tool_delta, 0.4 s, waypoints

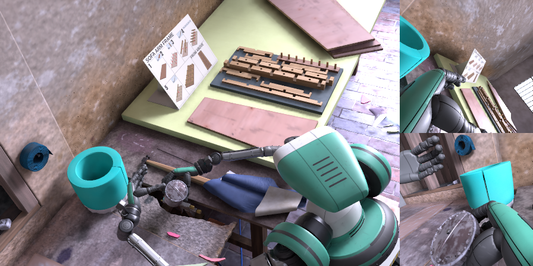R -277 1371 1021, -45 46 -76, -89 -31 34, 76, tips 13 -13 122, 24 76 129, 4 80 126, -20 80 124, -38 75 112. L -314 1188 963, 76 0 65, 65 0 -76, 96, tips 15 12 123, 21 -106 124, 4 -106 125, -12 -107 122, -28 -104 102. Base. Camera 1445, -9 71 70, 99 12 0

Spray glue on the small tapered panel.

R547526468499508505485t503527504i499484498m500485496r503485498l505486500 L501502501500500500500 B500500500
